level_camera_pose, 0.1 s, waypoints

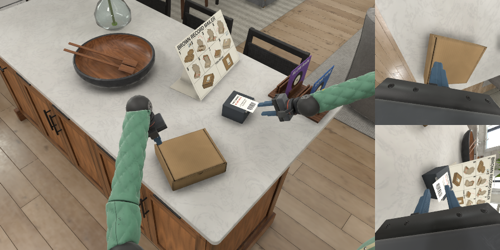R 329 1015 1046, -71 53 45, -43 -84 32, 36. L -112 987 838, 25 96 10, 89 -27 37, 0. Base. Camera 2049, 0 73 68, 100 0 0
R582754512429553545457416532036 L472747460525596510589473537000 B500500500

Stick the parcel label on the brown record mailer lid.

R587754518425548546460412526036 L472747460526596511589472537000 B500500499
